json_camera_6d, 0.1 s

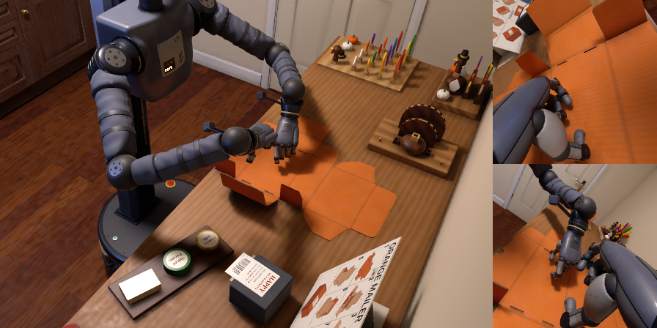R 38 -43 1453, 11 51 85, 52 -77 38, 28, tips 15 15 108, 17 73 108, 6 43 69, -10 41 61, -22 40 55. L 106 -25 1650, -5 73 68, 19 -67 72, 27, tips 17 -19 108, 15 -78 110, 6 -44 75, -10 -40 66, -21 -39 60. Base. Camera 1118, 6 -73 -68
{"right": {"position": [0.038, -0.043, 1.453], "rotation": [-0.849, -0.397, 0.348, 0.515, -0.766, 0.385], "gripper": 0.028, "thumb": [0.015, 0.015, 0.108], "index": [0.017, 0.073, 0.108], "middle": [0.006, 0.043, 0.069], "ring": [-0.010, 0.041, 0.061], "little": [-0.022, 0.040, 0.055]}, "left": {"position": [0.106, -0.025, 1.650], "rotation": [-0.980, -0.168, 0.104, 0.191, -0.666, 0.722], "gripper": 0.027, "thumb": [0.017, -0.019, 0.108], "index": [0.015, -0.078, 0.110], "middle": [0.006, -0.044, 0.075], "ring": [-0.010, -0.040, 0.066], "little": [-0.021, -0.039, 0.060]}, "base": [0.000, 0.000, 0.000]}

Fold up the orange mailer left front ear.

{"right": {"position": [0.059, -0.058, 1.486], "rotation": [-0.820, -0.433, 0.375, 0.567, -0.707, 0.423], "gripper": 0.028, "thumb": [0.016, 0.018, 0.107], "index": [0.017, 0.076, 0.107], "middle": [0.006, 0.043, 0.073], "ring": [-0.010, 0.040, 0.066], "little": [-0.022, 0.040, 0.057]}, "left": {"position": [0.104, -0.065, 1.651], "rotation": [-0.973, -0.195, 0.126, 0.225, -0.654, 0.723], "gripper": 0.027, "thumb": [0.016, -0.018, 0.107], "index": [0.015, -0.076, 0.108], "middle": [0.006, -0.044, 0.075], "ring": [-0.010, -0.040, 0.066], "little": [-0.021, -0.040, 0.059]}, "base": [0.000, 0.000, 0.000]}
